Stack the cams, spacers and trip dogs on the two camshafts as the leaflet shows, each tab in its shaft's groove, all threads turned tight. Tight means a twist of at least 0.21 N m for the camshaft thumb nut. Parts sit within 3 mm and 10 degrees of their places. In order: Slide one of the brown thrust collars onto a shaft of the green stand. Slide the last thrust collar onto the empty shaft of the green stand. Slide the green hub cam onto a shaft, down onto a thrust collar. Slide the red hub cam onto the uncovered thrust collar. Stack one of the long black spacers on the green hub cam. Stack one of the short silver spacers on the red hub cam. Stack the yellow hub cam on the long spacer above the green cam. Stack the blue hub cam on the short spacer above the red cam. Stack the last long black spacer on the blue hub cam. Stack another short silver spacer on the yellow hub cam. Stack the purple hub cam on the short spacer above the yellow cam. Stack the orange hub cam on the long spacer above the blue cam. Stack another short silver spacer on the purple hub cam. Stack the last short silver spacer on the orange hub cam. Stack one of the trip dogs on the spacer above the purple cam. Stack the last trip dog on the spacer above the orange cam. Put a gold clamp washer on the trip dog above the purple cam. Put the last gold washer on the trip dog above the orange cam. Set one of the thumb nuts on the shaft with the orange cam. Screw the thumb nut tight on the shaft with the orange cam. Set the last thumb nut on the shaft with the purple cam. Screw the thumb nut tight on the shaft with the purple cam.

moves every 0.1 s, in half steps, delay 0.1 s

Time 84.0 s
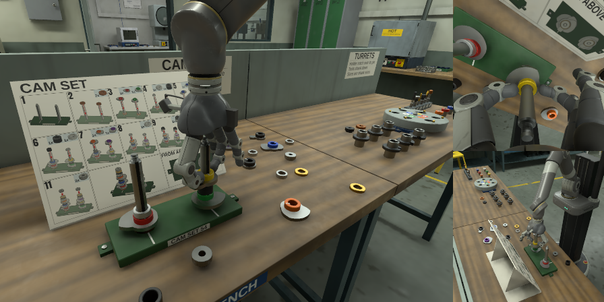C526 R491569363500600501548498588035t500470657i530594676m500529661r470600675e567440340

R502504499
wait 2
R500502500t500506498m500487494
Rt500499500m500499500
Rt500498500m500501500
R500500500t500497500m500503500
R500498500t500496500m500504500
hold
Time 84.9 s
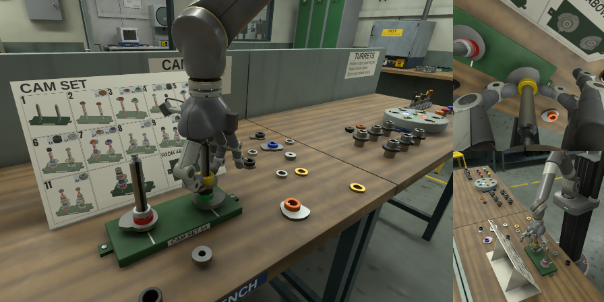C526 R491569363500600502548498588039t500468656i530594676m500531661r470600675e566440340

R500496500t500498501i500510495r500508495
R502494501i500520489m500500499r500515491
R513488502499498498500i500520488r500519487
R529484506499494498500i500518488
R556486515500480500500i500512491r500509492
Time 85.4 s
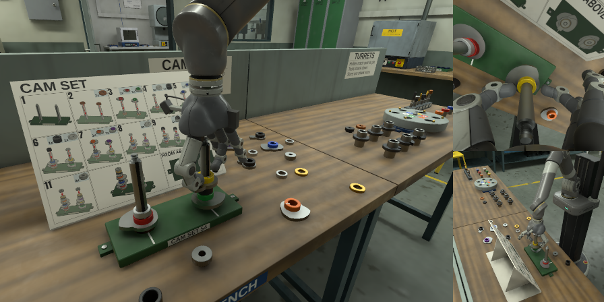C526 R493567363501600501547498588044t500466657i530614666m500533660r470616664e569438340

R579490521500464500500
R581496522500458500500t500501500i500503497
R570502517500460500500i500504496r500507494
R561506516499460498500e541486511
R561504522499458498500
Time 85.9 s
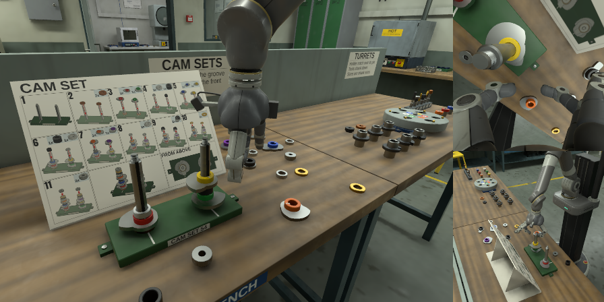C526 R512566368500600502515498599044t500465658i530621660m500533660r470621661e583431341

R566506535500446500500i500503497
R572508546500434500500
R565510560499428498500
R554510572499426498500i500503497
R539510578499424498500
